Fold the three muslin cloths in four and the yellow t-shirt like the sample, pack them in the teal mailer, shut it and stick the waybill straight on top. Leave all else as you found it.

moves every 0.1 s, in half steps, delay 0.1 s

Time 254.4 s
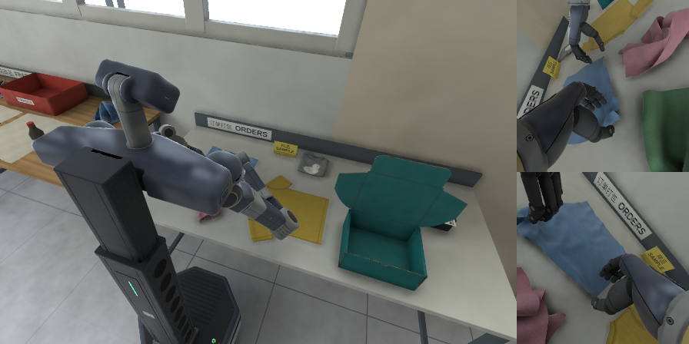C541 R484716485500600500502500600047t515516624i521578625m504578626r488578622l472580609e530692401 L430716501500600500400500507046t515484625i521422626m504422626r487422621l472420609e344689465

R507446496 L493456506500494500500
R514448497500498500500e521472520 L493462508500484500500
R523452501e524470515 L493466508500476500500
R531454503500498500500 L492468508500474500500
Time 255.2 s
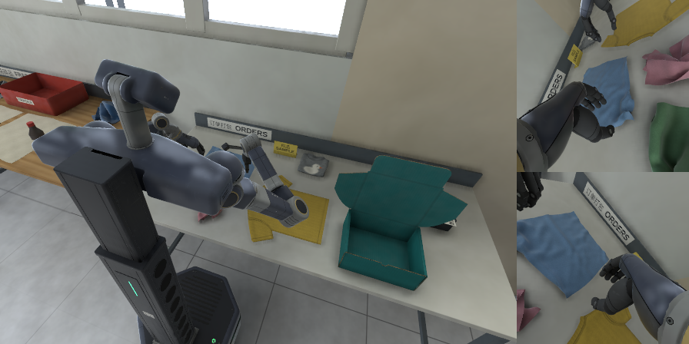C541 R497696487500600500500500600047t515516624i521578625m504578626r488578622l472580609e538681405 L427701505500600500403500476046t515484625i521422626m504422626r487422621l472420609e341686468

R549472510500498500500 L489474515500474500500e494486510
R539480508 L489478515500474500500e494484510
R528488504 L487480517500474502500
R515494501 L485480518500474500500
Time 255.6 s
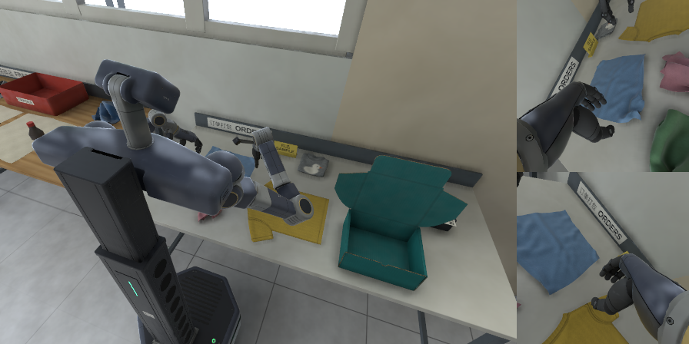C541 R506691489500600500499500600047t515516624i521578625m504578626r488578622l472580609e541678403 L425696509500600500410500457046t515484625i521422626m504422626r487422621l472420609e340683469

L485482518500474500500
L486484519500474500500
L486486521500474500500
L485488524500472502500
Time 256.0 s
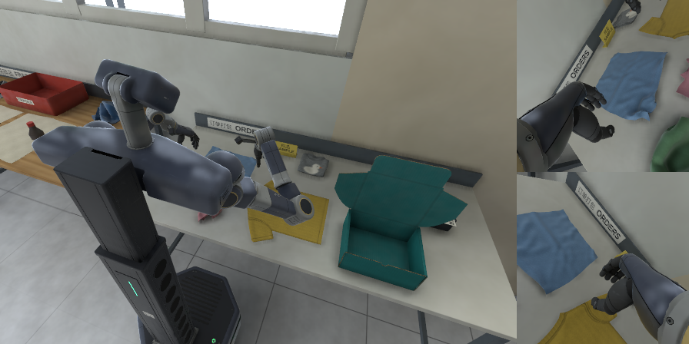C541 R507691489500600500499500600047t515516624i521578625m504578626r488578622l472580609e541678403 L422693514500600500420500440046t515484625i521422626m504422626r487422621l472420609e340682470

L483490524500472502500
L484494522500476500500
L486496519500480500500
L491498514500486500500
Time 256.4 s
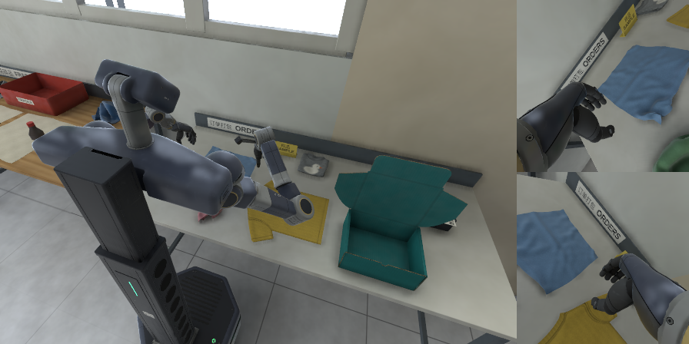C541 R507691489500600500499500600047t515516624i521578625m504578626r488578622l472580609e541678403 L418691519500600499433500426046t515484625i521422626m504422626r487422621l472420609e340681472

L494498510502490500500
hold
L498498500
L498500498
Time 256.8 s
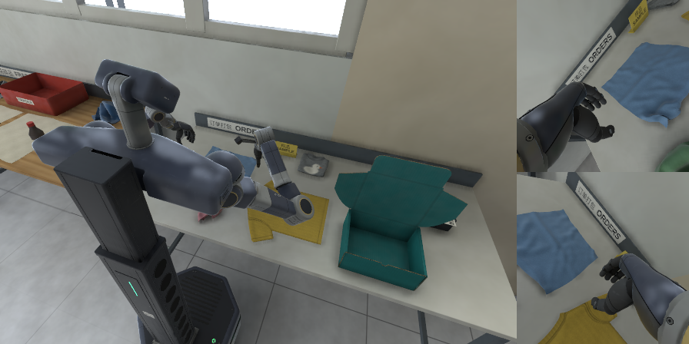C541 R507691489500600500499500600047t515516624i521578625m504578626r488578622l472580609e541678403 L418691521500600500436500423046t515484625i521422626m504422626r487422621l472420609e340681472

hold
L500500498
R495502503502502500500 L506502501500496500500
R486508509502506500500 L515508505500494500500
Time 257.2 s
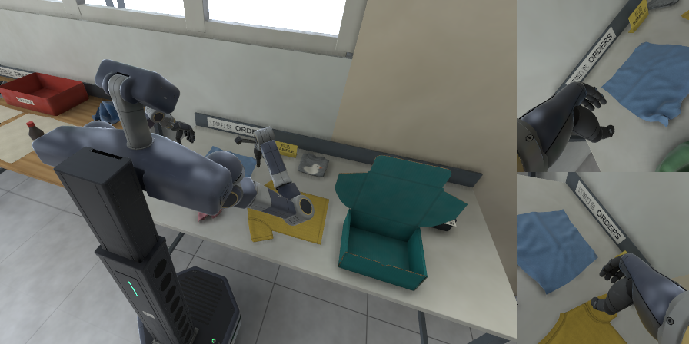C541 R507692490500600500500500600047t515516624i521578625m504578626r488578622l472580609e541678404 L418691521500600500437500422046t515484625i521422626m504422626r487422621l472420609e341681472

R477516517500510500500e495498524 L524516509500492500500
R472520522500512500500 L530522514500490500500
R469526525502514500500 L534526515500488500500
R467532526502518500500 L534530515502486500500e525504513
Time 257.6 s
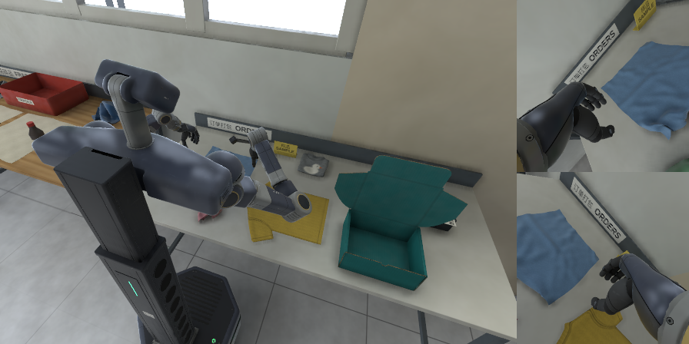C541 R502695494500600501507499600047t515516624i521578625m504578626r488578622l472580609e540678408 L423695524500600500442500418046t515484625i521422626m504422626r487422621l472420609e344682474

R466534524500518500500 L532534514502486500500e525506511
R470534521500518500500 L529536512502486500500e526510507
R475536518502518500500 L525536511502484500500
R479538515502518500500 L521536510502484500500
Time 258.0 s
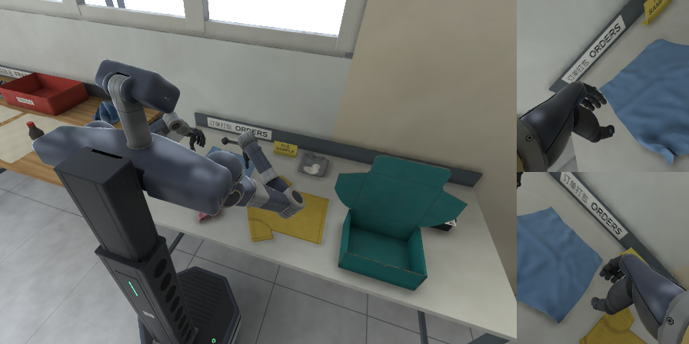C541 R494704500500600501522499597047t515516624i521578625m504578626r488578622l472580609e534682415 L431704528500600501453501412046t515484625i521422626m504422626r487422621l472420609e351684476

R484540512502518500500 L517538504502486500500
R489540506502518500500 L511540502502486500500
R495542503502514500500 L506540501502488500500
R496542501500508500500e489514494 L502542500500492500500
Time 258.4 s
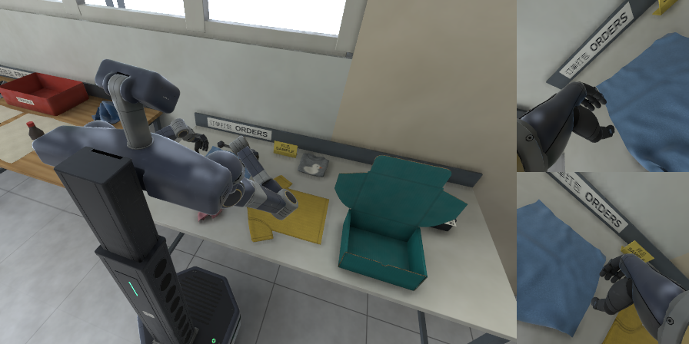C541 R492713502500600502535498594047t515516624i521578625m504578626r488578622l472580609e529687417 L434713529500600501462502407046t515484625i521422626m504422626r487422621l472420609e355688474

R498540498500504500500e494510491 L500538498
R500536498 L500534498
R500528498 L500528498
R500520498 L500520498e497504495
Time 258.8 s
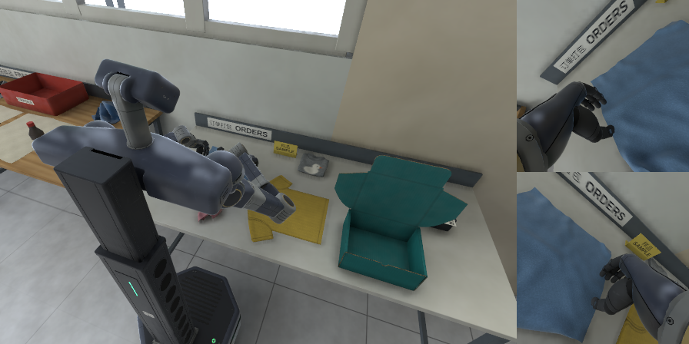C541 R492721502500600502536498593047t515516624i521578625m504578626r488578622l472580609e528689415 L434720529500600501464501407046t515484625i521422626m504422626r487422621l472420609e355691471

R500516498 L500516498
R500516498 L500514498
R500514498 L500514498
R500512498 L498512498
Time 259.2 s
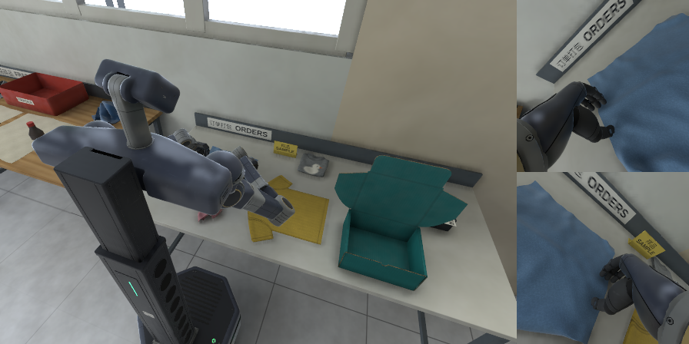C541 R492725502500600502536498593047t515516624i521578625m504578626r488578622l472580609e526691413 L434725529500600501464501407046t515484625i521422626m504422626r487422621l472420609e355692469

R500508498 L498508498
hold
hold
hold
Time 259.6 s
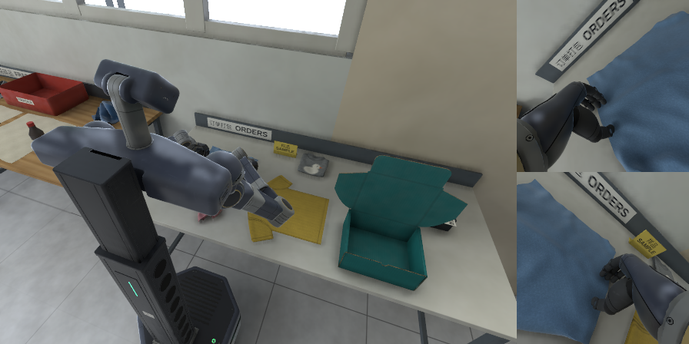C541 R492725502500600502536498593047t515516624i521578625m504578626r488578622l472580609e526691413 L434725529501600501464501407046t515483624i521422626m504422625r487422621l472420609e355692469

Rt500509500i500492500m500491500r500491500l500493500 Lt500491500i500509500m500509500r500508500l500509500
Rt500513500i500488500m500487500r500488500l500489500 Lt500487500i500512500m500512500r500512500l500513500
Ri500488500m500487500r500487500l500489500 Li500513500m500512500r500512500l500512500
Rt500510500i500494500m500494500r500494500l500496500 Lt500497499i500502499m500501499l501505500
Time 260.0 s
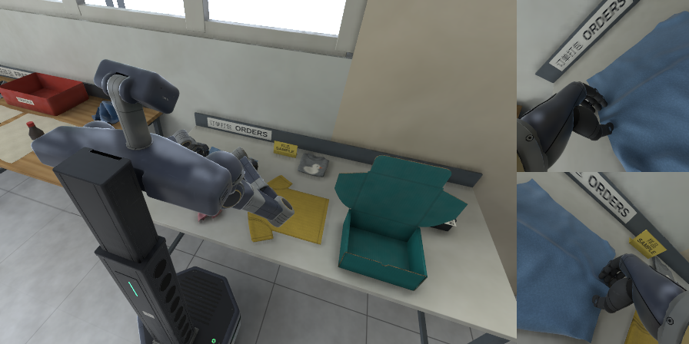C541 R492725502500600502536498593027t515525624i521567626m504566626r488567622l472570610e526691413 L434725529500600501464501407026t515474625i521433626m504433626r487433621l472432609e355692469

R502506500t500503500i500496500m500497500r500497500l500496500 Lt501493498i499504499m500502499r500506500l501505500
Rt501503500 Lt501492498i499505499m500502499r500505500l500505500
Rt501503499i500497499m500497499r500493500l500491500 Ll500504500
Rt501508498i500495499m500496499r500493500
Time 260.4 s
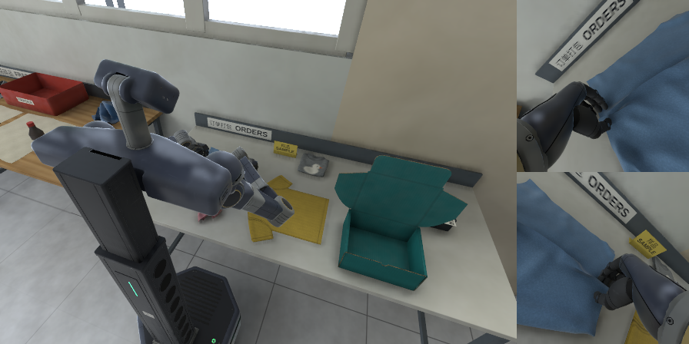C541 R492725502500600502536498593019t515529624i521563625m504563626r488563622l472565610e526691413 L434725529501600502464502407014t516466623i520438625m504435624r487439621l472437609e355692469

Ri500495499m500496499l500494500 Lt500497500m500501500r500501500l500501500
Rr500497499 Lm500501500r500501500
Rl500498500 Li500501500m500502500r500502500l500502500
Rt500500501m500499500r500498500 Lt500498500i500502500m500502500
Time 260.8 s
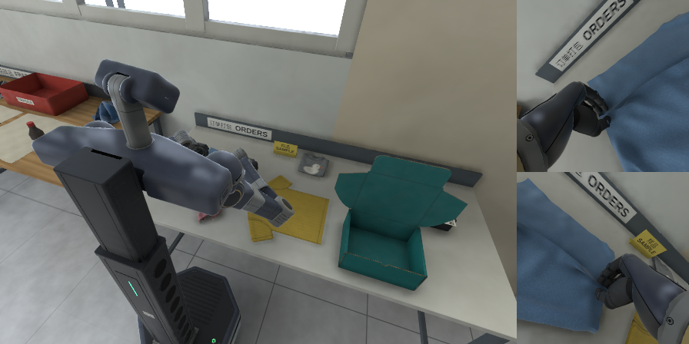C541 R492726503500600502536498593009t516536623i521559624m504559624r488557621l472559610e526691413 L434725529501600502464502407010t516464623i520440624m504437624r487441621l472439609e355693469

Rt500498501i501500500l500498500 Lm500502500r500502500l500502500
Rt500497501r500498500 Lt499500500
Rl500498500 Lt499501500r500502500l500502500
Rm500500501 Lt499502501i501500501
Rt499496501i500501501 Lt499503501m500500501
Li500499501
Rr500499500 Li500499500m500501500r500501500l500501500
L501504496m500501500
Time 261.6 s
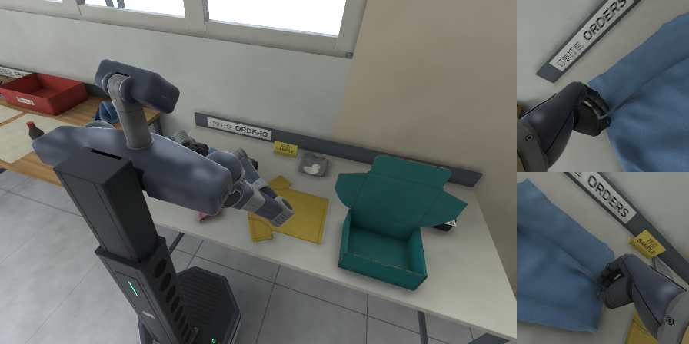C541 R492726503500600502536498593010t515534623i521559625m504558625r488555621l472556610e526691413 L434725529501600502464502407011t515466624i521441625m504439625r487443621l472442609e355693469

Lr500501500
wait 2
Rt500502500i499498500m500499500 Lt500498500i500501500m500501500
Rt500506499i499496499m500498499 Lt501494498i500503499m500502499
Rr500499500l501499500
Rt501506499i500497499m500497500 Lt501495499m500502500r500501500l500501500
